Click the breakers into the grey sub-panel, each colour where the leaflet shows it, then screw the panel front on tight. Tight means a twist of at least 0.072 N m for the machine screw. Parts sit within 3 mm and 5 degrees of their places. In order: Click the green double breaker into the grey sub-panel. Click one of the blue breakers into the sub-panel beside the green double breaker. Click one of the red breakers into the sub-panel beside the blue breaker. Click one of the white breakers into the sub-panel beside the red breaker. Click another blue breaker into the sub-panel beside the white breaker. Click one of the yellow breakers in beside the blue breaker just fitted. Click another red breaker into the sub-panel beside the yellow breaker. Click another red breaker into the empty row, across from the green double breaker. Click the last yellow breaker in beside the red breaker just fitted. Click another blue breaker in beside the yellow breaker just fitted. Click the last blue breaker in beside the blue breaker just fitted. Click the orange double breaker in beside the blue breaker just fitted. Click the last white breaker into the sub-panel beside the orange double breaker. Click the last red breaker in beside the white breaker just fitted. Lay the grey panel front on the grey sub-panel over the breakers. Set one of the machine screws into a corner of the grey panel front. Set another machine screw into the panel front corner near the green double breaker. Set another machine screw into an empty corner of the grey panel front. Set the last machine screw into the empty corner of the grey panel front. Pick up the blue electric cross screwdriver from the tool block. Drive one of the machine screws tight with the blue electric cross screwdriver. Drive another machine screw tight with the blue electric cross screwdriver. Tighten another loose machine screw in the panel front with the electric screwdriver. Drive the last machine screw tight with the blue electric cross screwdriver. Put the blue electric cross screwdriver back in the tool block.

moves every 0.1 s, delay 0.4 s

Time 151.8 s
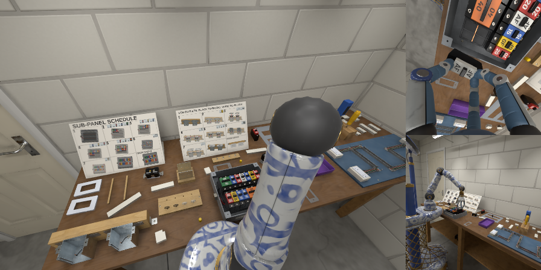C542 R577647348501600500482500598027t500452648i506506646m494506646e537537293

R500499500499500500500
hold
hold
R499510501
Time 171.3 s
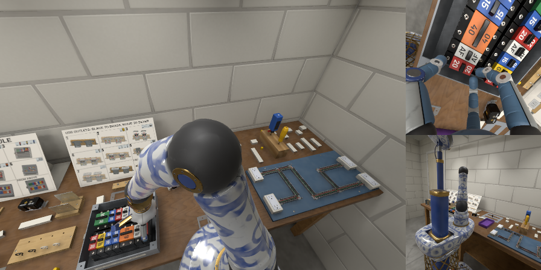C542 R443664307482598502475494597041t500439647i510507646m490506647e501539283

R517487529500500499500t500514500i516509500
R522492540500501498500t500512500
R525496545500501498500t500512500m496502500
R527498546500500498500t500512500
R528499546500500497500t500503499i497498499m503498499
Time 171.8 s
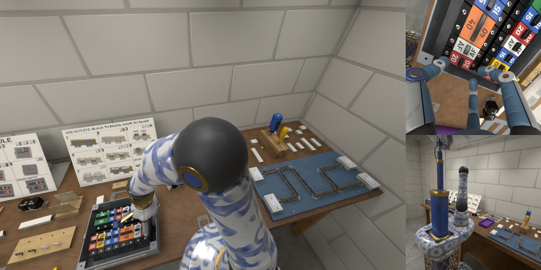C542 R446661311482598502475494597053t500447647i522513647m478513647e505538284

R527500547500501497500t500511497i485491494m516491494
R527500547500501497500t500505500i501500500m499500500
R526500547500500497500t500509499i494496498m506496498
R525500547500500497500t500500501i509505503m491505502
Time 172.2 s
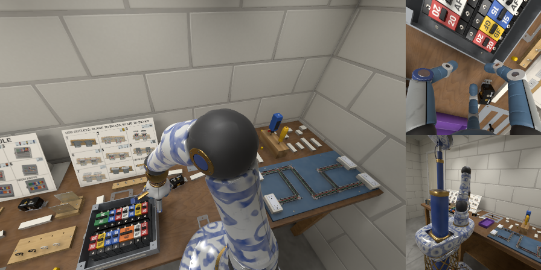C542 R457659330485599501475495597052t500462647i528516647m472516647e507539291

R525500548500501497500e497511522
R526499547501501497500m494504502
R526499546501501497500m497502501
R527500546500500497500
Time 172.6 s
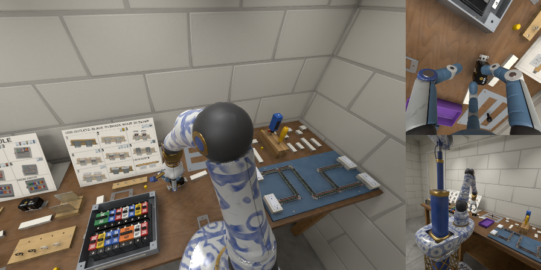C542 R468659351489599500475497597038t500470646i522512645m478512645e508542301

R527501547500500497500
R528500548
R528500547501501498500
R528500547501501497500
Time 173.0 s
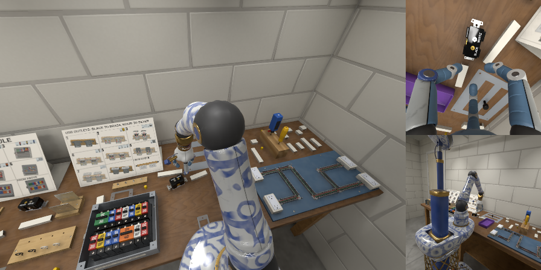C542 R479659371493600500476498597048t500468646i528516647m472516647e508548312

R527501546501500497500
R526503545501500498500
R525507542
R518512531501500499500
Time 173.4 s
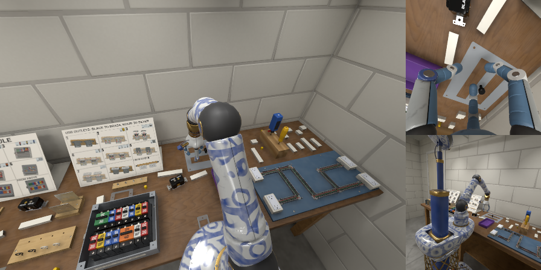C542 R491659391497600499477500597049t500468646i528516647m472516647e510557324

R510515518
R504510508
hold
hold
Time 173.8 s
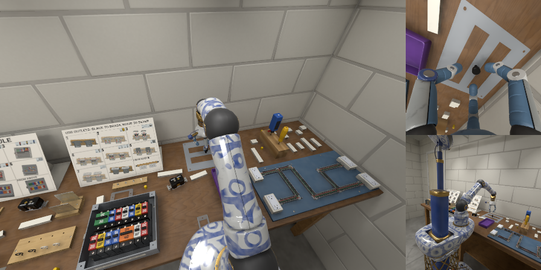C542 R502661410499600499477501597049t500468646i528516647m472516647e513570336

hold
R499507499t500502500i498499500m502499500
R499515499t500504500i496498500m504498500
R499522499i496498500
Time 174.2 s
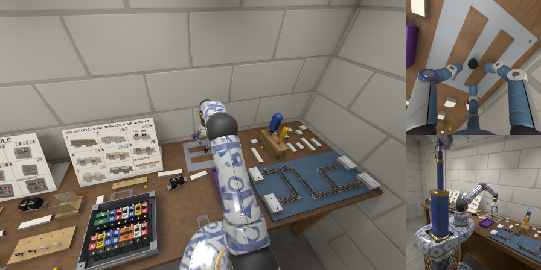C542 R504665413500600500476500597049t500468646i528516647m472516647e513573337

R499524498t500507498i490495497m509495497
R500519499t500501500i498499500m501499500
R500513499t500507498i491495497m509495497
Rt500498501i503501501m498501501
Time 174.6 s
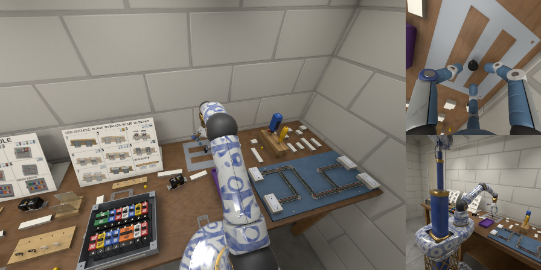C542 R504669413500600500477500597044t500471646i526515647m474515647e513575339

Rt500498501
Rm495503502
R500500500
Rt500502501i499500501m501499501
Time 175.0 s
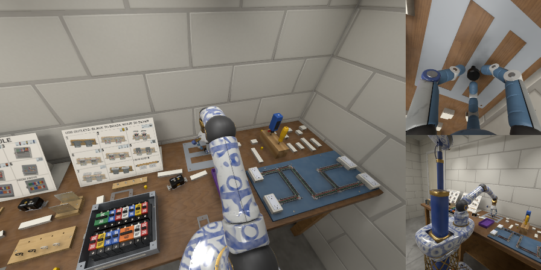C542 R504676412500600500477500597030t500476645i519511645m480511645e513577340

Rt500504500i497498500m504498500
Rt500505500i496498500m505497500
Rt500506500i496498500m505497500
Rt500505500i496498500m505497500
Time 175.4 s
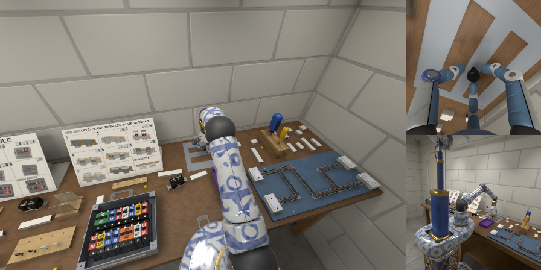C542 R504677412500600500477500597038t500473647i523513646m476514647e513577340

Rt500505500i496498500m505497500
Rt500505500i496498500m500500499
Rt500505500i496498500m500500499
Rt500500499i496498500
